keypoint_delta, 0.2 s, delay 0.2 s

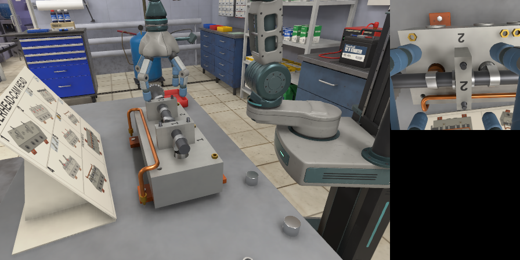R -102 223 696, 0 100 0, -49 0 -87, 118, tips 0 -67 158, 70 0 158, 0 69 158, -70 0 158. Base. Camera 413, -1 47 88, 100 3 0

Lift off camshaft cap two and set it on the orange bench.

R494529485483500479516499518t500512500i489500500m500489500r511500500 B500500500
